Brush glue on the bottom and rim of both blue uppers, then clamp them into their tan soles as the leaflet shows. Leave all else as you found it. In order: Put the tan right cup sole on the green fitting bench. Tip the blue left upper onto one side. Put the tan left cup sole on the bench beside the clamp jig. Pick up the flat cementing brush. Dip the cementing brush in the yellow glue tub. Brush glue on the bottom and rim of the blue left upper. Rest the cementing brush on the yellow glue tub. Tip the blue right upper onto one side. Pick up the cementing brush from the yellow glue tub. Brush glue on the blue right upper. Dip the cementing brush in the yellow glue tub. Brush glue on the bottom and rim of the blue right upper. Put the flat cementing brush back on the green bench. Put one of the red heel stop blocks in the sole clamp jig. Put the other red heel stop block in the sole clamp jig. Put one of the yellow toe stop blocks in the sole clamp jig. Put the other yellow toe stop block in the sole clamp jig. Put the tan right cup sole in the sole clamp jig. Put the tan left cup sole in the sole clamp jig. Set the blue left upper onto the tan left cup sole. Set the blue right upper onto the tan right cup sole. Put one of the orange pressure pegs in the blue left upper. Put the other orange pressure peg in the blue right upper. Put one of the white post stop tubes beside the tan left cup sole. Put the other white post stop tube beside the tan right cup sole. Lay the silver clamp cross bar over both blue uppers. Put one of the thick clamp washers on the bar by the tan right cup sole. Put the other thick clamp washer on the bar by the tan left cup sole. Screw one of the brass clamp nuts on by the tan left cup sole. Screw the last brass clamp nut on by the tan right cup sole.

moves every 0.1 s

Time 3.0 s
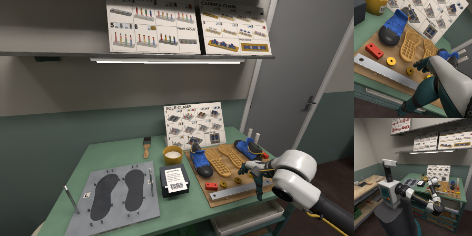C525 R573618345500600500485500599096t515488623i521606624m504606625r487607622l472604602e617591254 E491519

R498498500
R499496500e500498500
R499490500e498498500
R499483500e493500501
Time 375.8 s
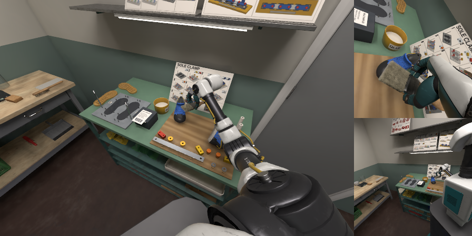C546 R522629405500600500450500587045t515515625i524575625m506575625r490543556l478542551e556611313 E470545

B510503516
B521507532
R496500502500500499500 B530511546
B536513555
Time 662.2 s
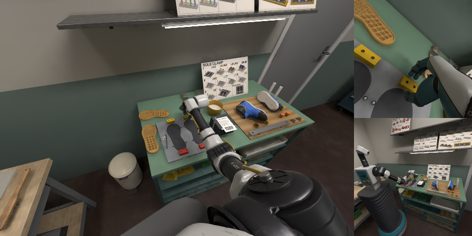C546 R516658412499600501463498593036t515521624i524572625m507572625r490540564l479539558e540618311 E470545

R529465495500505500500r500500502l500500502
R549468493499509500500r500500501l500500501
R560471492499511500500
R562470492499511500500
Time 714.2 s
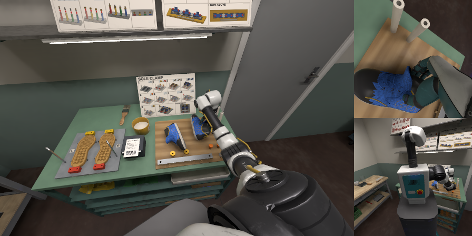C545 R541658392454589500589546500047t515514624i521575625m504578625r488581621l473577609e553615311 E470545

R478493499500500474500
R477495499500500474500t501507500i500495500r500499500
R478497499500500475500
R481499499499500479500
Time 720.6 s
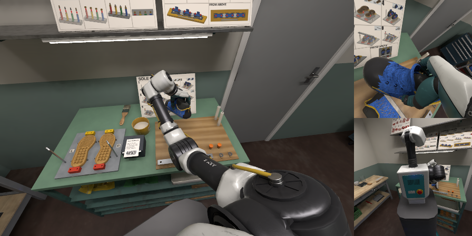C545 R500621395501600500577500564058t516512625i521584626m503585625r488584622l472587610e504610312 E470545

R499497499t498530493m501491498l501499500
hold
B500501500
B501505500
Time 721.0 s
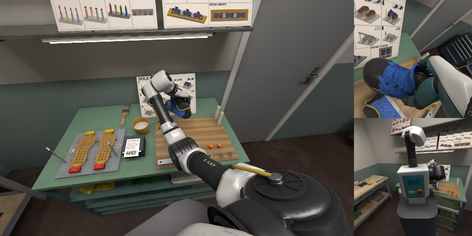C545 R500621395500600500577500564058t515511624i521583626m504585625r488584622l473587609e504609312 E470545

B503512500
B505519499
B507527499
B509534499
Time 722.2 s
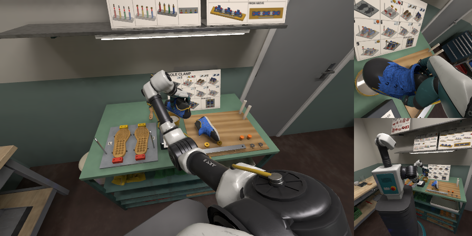C545 R499621395500600500577500564058t515511624i521583626m504585625r488584622l473587609e507609313 E470545

B518570498
B518569498
B518569498
Rt500531494i499485498m501491499l499498501 B517568498
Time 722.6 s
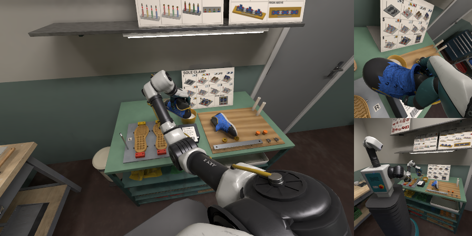C545 R500621395501600500577500564058t515511624i521583626m504585625r488584622l473587609e508609313 E470545

B517566497
B517564497
Rr500496500l500499500 B516560498
B514557499
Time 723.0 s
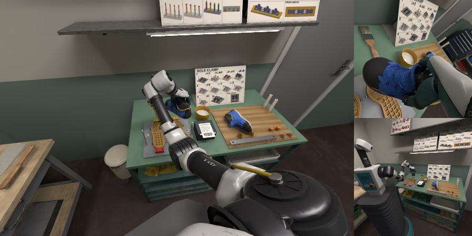C545 R500621395501600500577500564058t515511624i521583625m504585625r488584622l472587610e508609313 E470545

B513552499
B512547498
B511542498
B509536499
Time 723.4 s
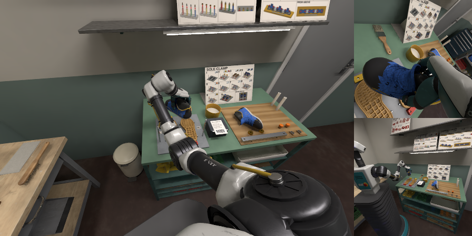C545 R501621395501600500577500564058t515511624i521583625m504585625r488584622l472587609e507610313 E470545

B508529499
B506522499
B504515499
B502508500
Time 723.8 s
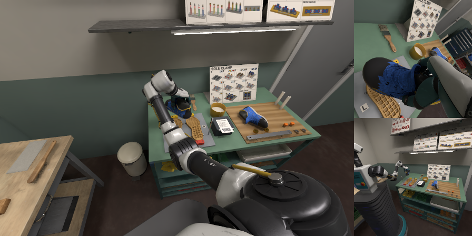C545 R501621395501600500577500564058t515511624i521583625m504585625r488584622l472587609e506610312 E470545

hold
hold
hold
hold
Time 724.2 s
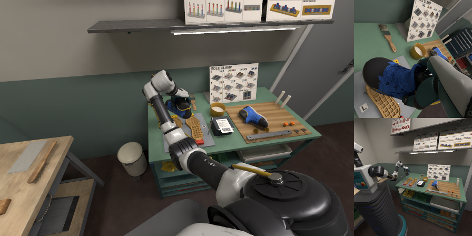C545 R500621395500600500577500564058t515511624i521583625m504585625r488584622l472587609e503610312 E470545

hold
R497507496500505500500
R498519493500512501500
R497535490501519503500
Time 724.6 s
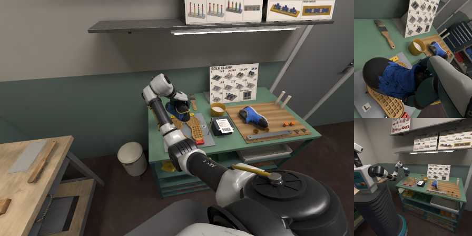C545 R500627394499600500584501555058t515511624i521583625m504585625r488584622l472587609e503610311 E470545

R496544488501524503500
R495548487501526503500
R495544488501524503500
R496537490501518502500
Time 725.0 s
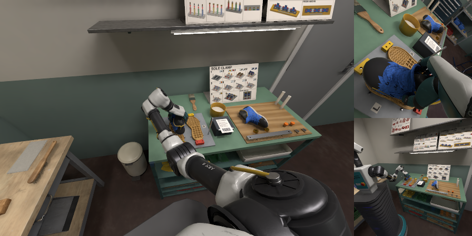C545 R497648390495600502597504523058t515511624i521583625m504585625r488584622l472587609e502612308 E470545

R498527493501511501500
R499514496501505501500
hold
hold
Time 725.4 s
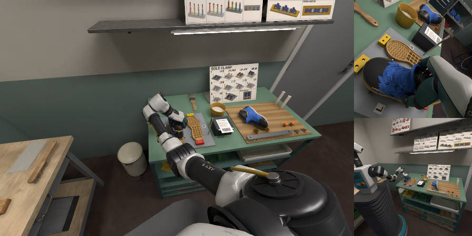C545 R497654389495600503599505516058t515511624i521583625m504585625r488584622l472587609e502613307 E470545

hold
hold
R500497499
R501499500
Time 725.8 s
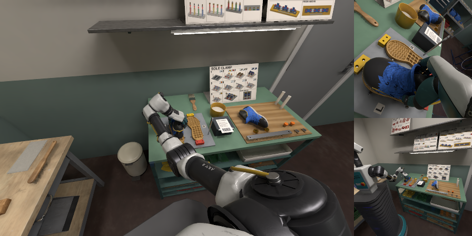C545 R497654389495600503598505517058t515511624i521583625m504585625r488584622l472587609e502613307 E470545

R501501500
R501501500
R501502500
R501502500l501498500
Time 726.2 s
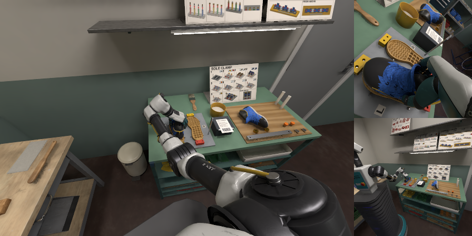C545 R498656390495600503598505517058t515511624i521583625m504585625r488584622l472587609e502612308 E470545

R501502500
R500502499
R500502499
R500503498
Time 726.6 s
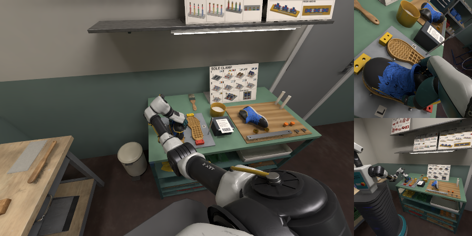C545 R498658390494600503598505517058t515511624i521583625m504585625r488584622l473587609e503612308 E470545

R500503498
R500503498
R500502499
hold
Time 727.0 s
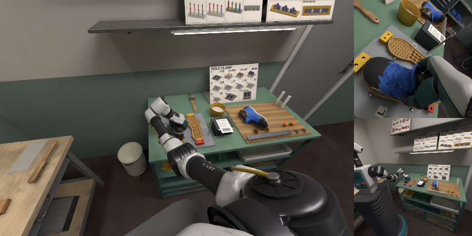C545 R498660390495600503599505516058t515511624i521583625m504585625r487584622l473587609e503613308 E470545

hold
R500498499
R500496499
R501495498
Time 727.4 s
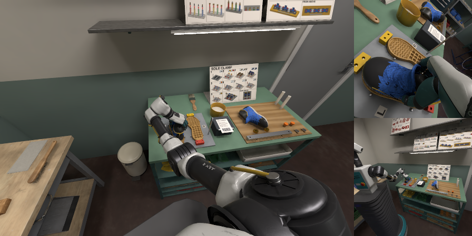C545 R498660390495600503599505517058t515511624i521583625m504585625r487584622l473587609e503612308 E470545

R502495497500499500500
R502496496
hold
R501496498
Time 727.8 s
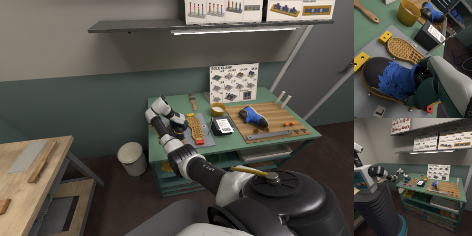C545 R499660389494600503598505517058t516511624i521583625m504584625r488584622l473587609e503614307 E470545

hold
hold
R501497498
R501498498
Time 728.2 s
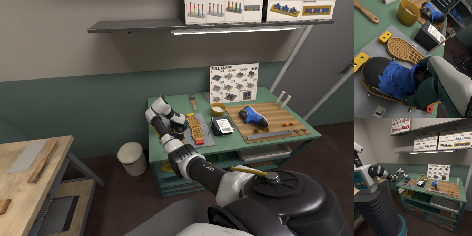C545 R499659389494600503598505517058t516511624i521583625m504584625r488584622l473586609e504614307 E470545

R501500498
R501501498
R501501498
hold
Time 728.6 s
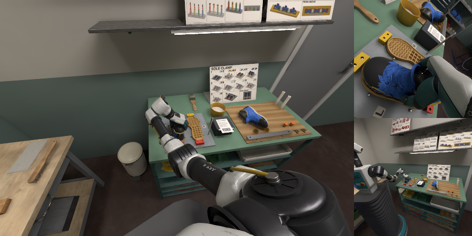C545 R499660390495600503598505517058t516511624i521583625m504584625r488584622l473586609e504614308 E470545

hold
hold
R501501498
R501502498
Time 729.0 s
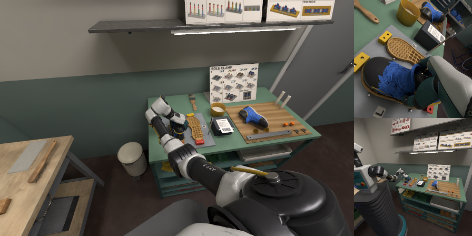C545 R499660390495600503598505517058t516511624i521583625m504584625r488583622l473586609e504613308 E470545

Rt498532493i500486499m500492499r500496500l499499500
hold
hold
Rl500498500
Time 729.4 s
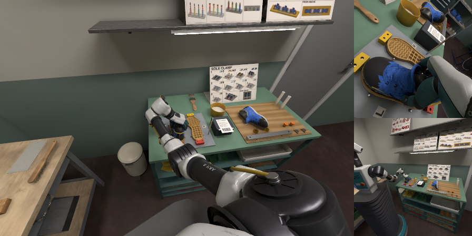C545 R499660390495600503598505517058t516511624i521583625m504584625r487583622l472586609e504613308 E470545

hold
hold
R500499498499501500500
R499497498499502500500t497532493l500497500
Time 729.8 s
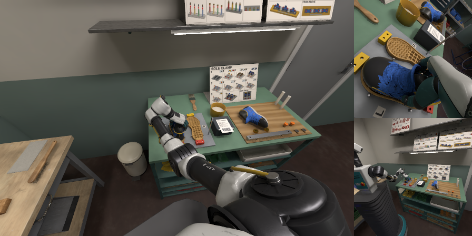C545 R499660390495600502599505516057t516511624i521583625m504584625r487583622l472585609e503613308 E470545

R499497499
R499497498500501500500
hold
Rt499532493l501496501
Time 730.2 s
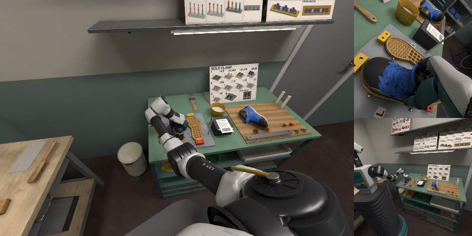C545 R499660389495600502599505515057t515511624i521583625m504584625r487584622l472585609e503613308 E470545

hold
hold
hold
R499498499
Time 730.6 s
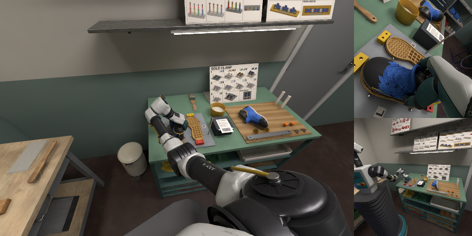C545 R499660389495600502599505515057t515511624i521583625m504584625r487584622l472585609e503613308 E470545

R498500500501499500500
R498500500
R498500499
R498500499500500501500
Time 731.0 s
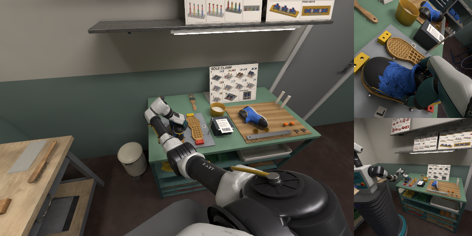C545 R498660390496600503599504515057t515511624i521583625m504584625r487584622l472585609e502612309 E470545

hold
R499500499
R500497499500500500500
hold
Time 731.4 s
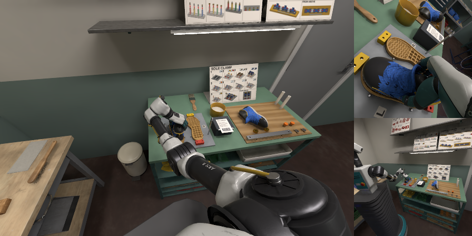C545 R498660390496600503599504515057t515511624i521583625m504584625r487584622l472585609e502612309 E470545

hold
hold
R500497498500500500500
hold
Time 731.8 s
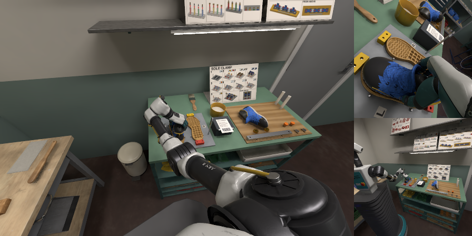C545 R498660389496600503599504515057t515511624i521583625m504584625r487584622l472585609e502612308 E470545

hold
hold
R500498499t499523496i500490499m500494499r501497500l500498500
R499499499500500501500t500507500i500497500m500498500r500499500l500499500
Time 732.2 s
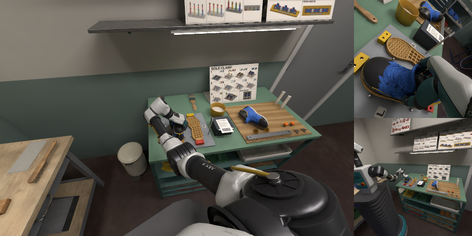C545 R498660390496600503599504515058t515511624i521583625m503584625r487584622l472585609e502612308 E470545

R499500499501499502500t500499500i500501500m500501500r500501500l500501500
Rt500497500i500503500m500503500r500504500l500503500
R500501499t500494500i500506500m500506500r500506500l500506500
Rt500481499i500519500m500517500r500514499l501511497
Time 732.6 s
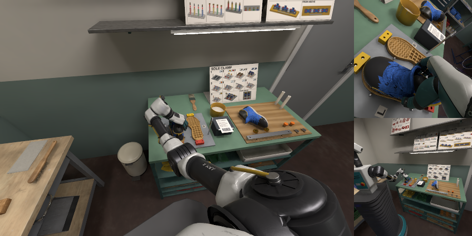C545 R498661390494600503599505516068t515506625i521588626m503589625r487589622l471591609e503613308 E470545

Rt500484499i500518499m501513500
Rt500491499i500507499m501507499l500507497
Rt500501500
Rm500499500
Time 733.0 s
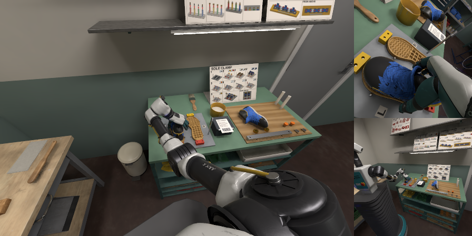C545 R498661390494600503599505516090t515494624i521599625m504599625r487599621l472599605e503613308 E470545

Ri500499500l500501500
hold
R499494499
R500481498
